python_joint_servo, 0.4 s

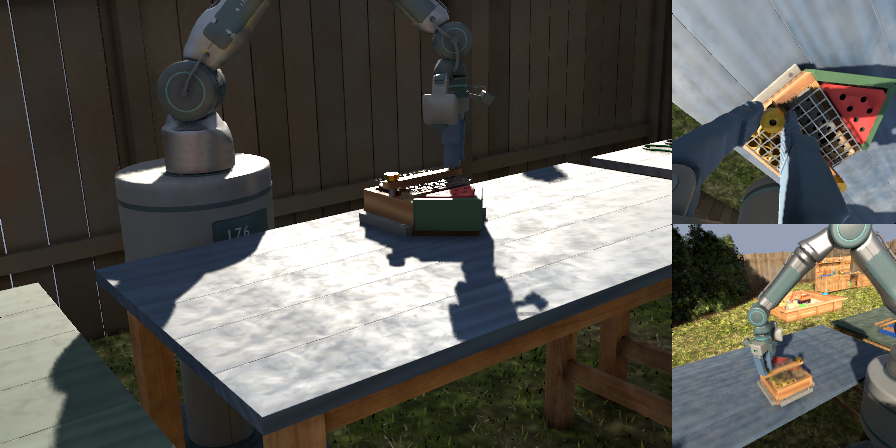R joints -40 34 102 -5 45 -158, 457 342 876, 3 -5 -100, 37 -93 6, 27. Torso joints 126. Base. Camera 1367 -916 1191, -68 68 -28, 71 70 -5
arm.servo_j([-0.702, 0.591, 1.781, -0.081, 0.783, -2.764])
arm.gripper.move(0.027)
torso.move(0.126)
base.move(0.000, 0.000, 0.000)

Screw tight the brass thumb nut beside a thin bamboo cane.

arm.servo_j([-0.703, 0.594, 1.777, -0.070, 0.801, -2.474])
arm.gripper.move(0.000)
